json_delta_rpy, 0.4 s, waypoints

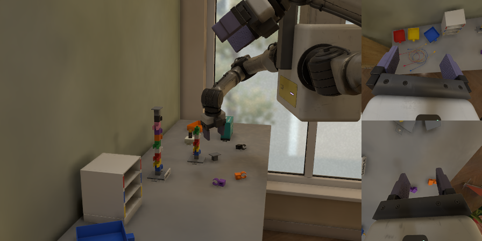R 293 -366 170, -7 -27 -96, -88 -44 19, 60. L 325 388 607, 76 -16 -63, -40 -88 -26, 94. Base. Camera 419 1217 643, 1 -97 -25, -100 -1 0

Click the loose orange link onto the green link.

{"right": {"position": {"x": -90.4, "y": 78.2, "z": -68.9}, "rotation": {"roll": -19.4, "pitch": -12.9, "yaw": -11.9}}, "left": {"position": {"x": -0.1, "y": 0.2, "z": 0.1}}, "base": {"forward": 0.1, "left": 0.2, "turn_left": 0.0}}
